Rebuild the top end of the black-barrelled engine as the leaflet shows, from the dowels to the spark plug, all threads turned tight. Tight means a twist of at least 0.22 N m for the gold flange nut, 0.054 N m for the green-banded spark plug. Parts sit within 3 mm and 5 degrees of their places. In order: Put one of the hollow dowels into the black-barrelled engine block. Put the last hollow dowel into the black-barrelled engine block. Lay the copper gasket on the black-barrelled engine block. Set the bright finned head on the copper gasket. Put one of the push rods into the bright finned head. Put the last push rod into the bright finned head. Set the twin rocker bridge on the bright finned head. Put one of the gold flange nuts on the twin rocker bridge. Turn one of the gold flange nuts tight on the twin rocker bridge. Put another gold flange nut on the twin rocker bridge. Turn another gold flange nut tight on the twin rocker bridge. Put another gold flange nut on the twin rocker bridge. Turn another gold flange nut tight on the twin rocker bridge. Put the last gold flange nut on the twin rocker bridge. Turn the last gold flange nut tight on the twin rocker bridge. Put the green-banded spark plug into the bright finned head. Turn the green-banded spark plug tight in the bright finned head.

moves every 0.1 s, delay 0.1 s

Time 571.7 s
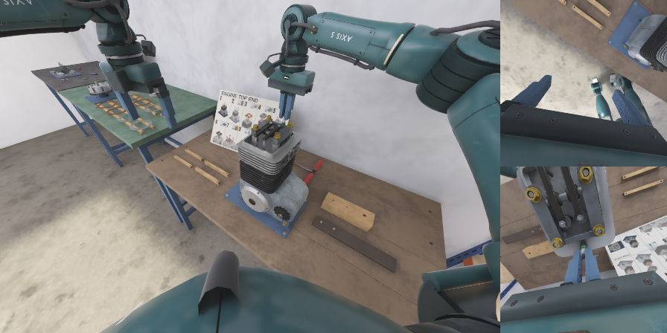C543 R526561370498600499434499575007e574516312 L438551347500600500594500465110e400501282 E493543

R500500499500559499500e499493498
R499500499500559499500
R499500499499558500500
R499500499500558500500
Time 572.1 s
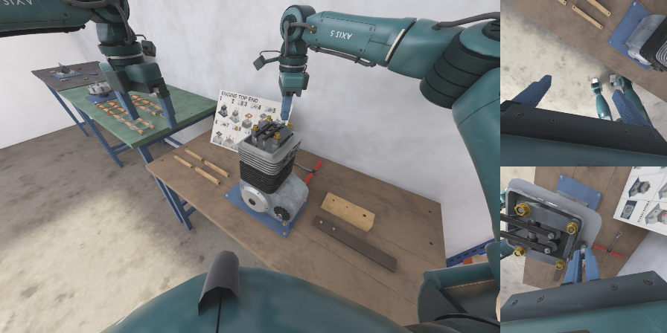C543 R526561370499600500518501598007e573513312 L438551347500600500594500465110e400501282 E493543

R499500499500559499500
R499500499499558500500e497492498
R499500499499558500500
R499500499500559499500
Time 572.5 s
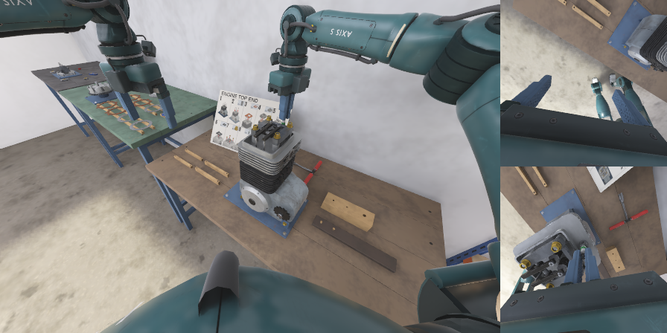C543 R526561370498600499587502549007e573511311 L438551347500600500594500465110e400501282 E493543

R499500500500559499500
R499500500499558499500
R499500500499558499500
R500500500500559499500e497491496
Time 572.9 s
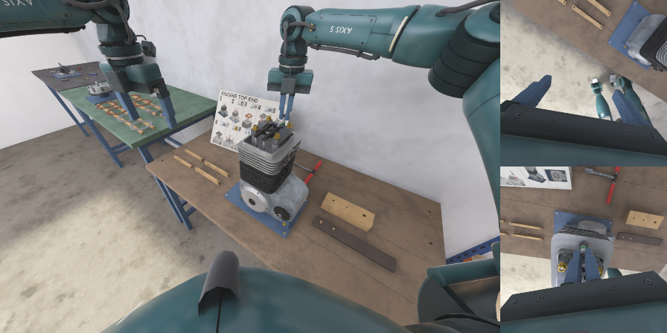C543 R526561370499600499593501463007e571509310 L438551347500600500594500465110e400501282 E493543

R500500500500559499500
R500500500500558499500
R500500500500558499500
R500500500500559499500
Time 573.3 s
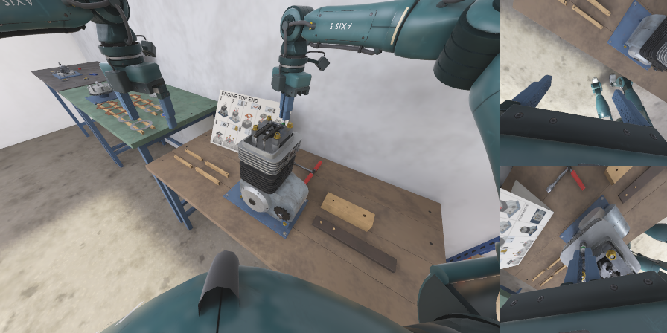C543 R526561370499600499530500404007e570506309 L438551347500600500594500465110e400501282 E493543

R500501500500559499500
R500501500500555499500e495491496
R500500500500534500500
R500500500500482500500
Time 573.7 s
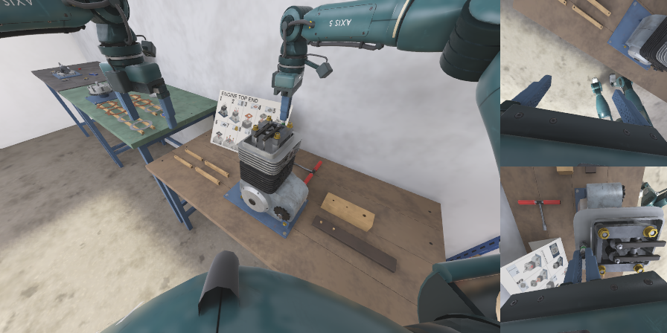C543 R526561370499600500446499416009e568502308 L438551347500600500594500465110e400501282 E493543

hold
hold
hold
hold
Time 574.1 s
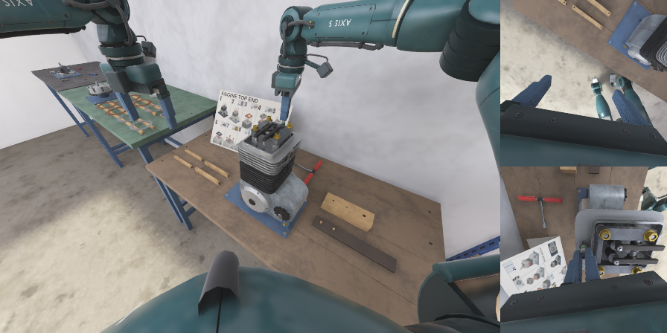C543 R526561370499600500459499409007e568503308 L438551347500600500594500465110e400501282 E493543

R500500500500500500513
hold
hold
hold
hold
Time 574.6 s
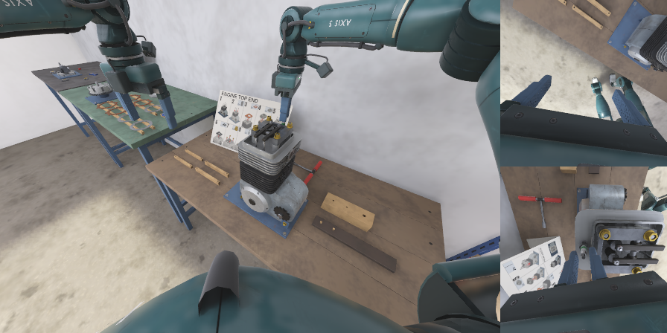C543 R526561370499600500459499409020e568503308 L438551347500600500594500465110e400501282 E493543

hold
R500490500
R501478499
R505468493
R511465484
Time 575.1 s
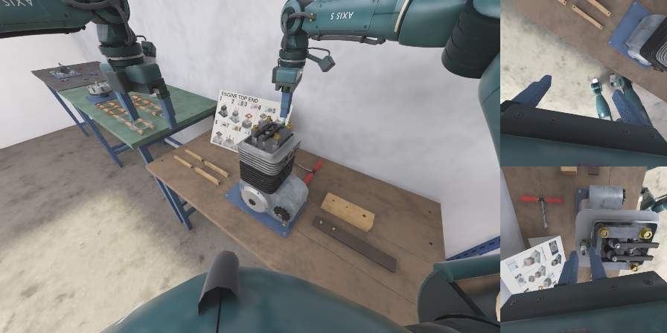C543 R526556370499600500460499409020e568501307 L438551347500600500594500465110e400501282 E493543

R520468470
R528475457
R532483452
R530490454
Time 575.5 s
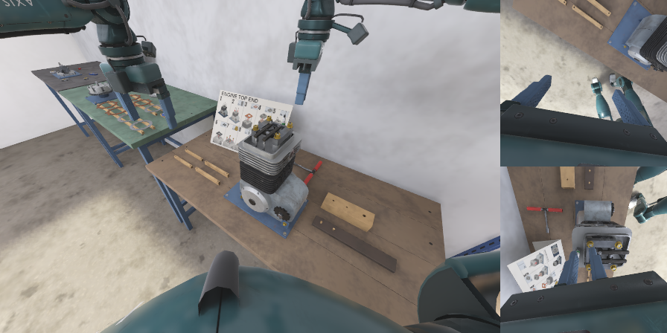C543 R534543357499600500460499409020e580493298 L438551347500600500594500465110e400501282 E493543

R523495464
R515498476
R508500488499500499500
hold
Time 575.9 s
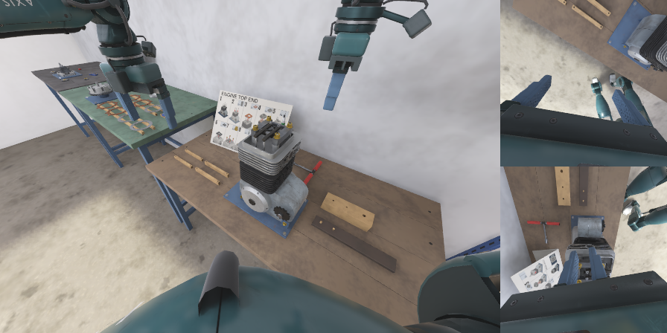C543 R544540341498600500460499409020e595492287 L438551347500600500594500465110e400501282 E493543

hold
hold
hold
hold
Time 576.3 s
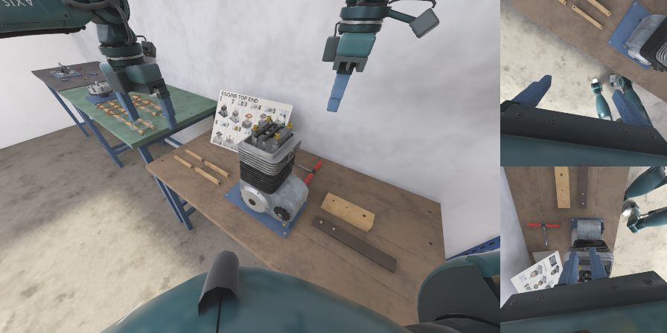C543 R545540340499600499460499408020e596492286 L438551347500600500594500465110e400501282 E493543

hold
hold
hold
hold
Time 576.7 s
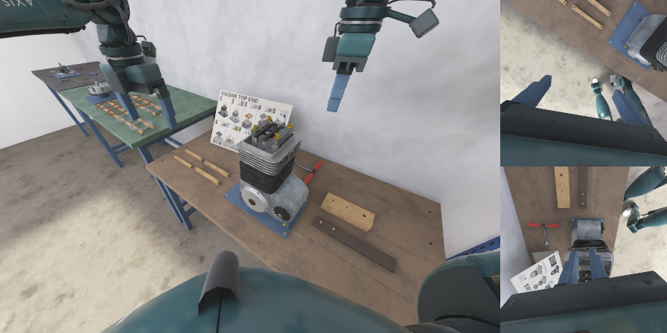C543 R545540340499600499460499408020e596492286 L438551347500600500594500465110e400501282 E493543

hold
hold
hold
hold
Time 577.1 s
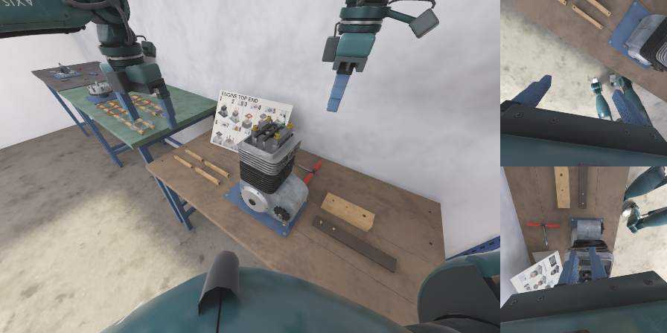C543 R545540340499600499460499408020e596492286 L438551347500600500594500465110e400501282 E493543

done
